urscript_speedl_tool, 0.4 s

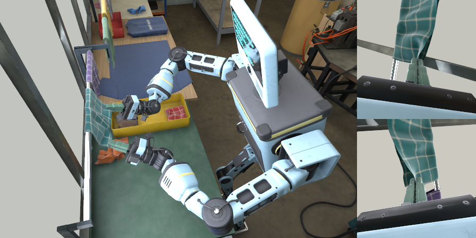R -287 733 711, -81 -41 -41, 41 -91 9, 2. L -241 741 529, -92 -40 7, -40 91 -10, 2. Base. Camera 1086, 1 75 66, 100 -2 0

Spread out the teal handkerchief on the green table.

speedl(in_tool([0.012, 0.064, -0.090, 0.39, 0.00, 0.07]), a=5) # right
rq_move(255) # right
speedl(in_tool([0.019, -0.072, -0.084, -0.38, -0.04, -0.12]), a=5) # left
rq_move(250) # left
set_base([0.000, 0.000, 0.000])
